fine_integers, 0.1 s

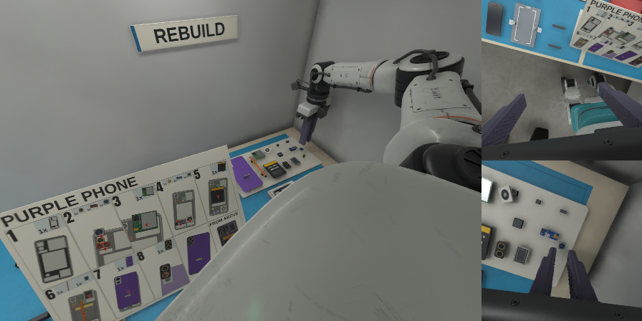R 325 -717 61, 0 0 -100, -19 -98 0, 20. L 328 176 509, 0 0 -100, 0 -100 0, 128. Base. Head -51 44. Camera 122 -64 562, 45 -56 -69, -78 -63 0
32539,-71685,6054,31262,-2966,29,2042,32847,17647,50930,-31407,-9,8,12800,0,0,0,-8909,7680

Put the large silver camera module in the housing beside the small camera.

32551,-71684,3712,31261,-2952,39,2042,32850,17643,50931,-31406,-8,8,12800,-27,1,-2,-8904,7678
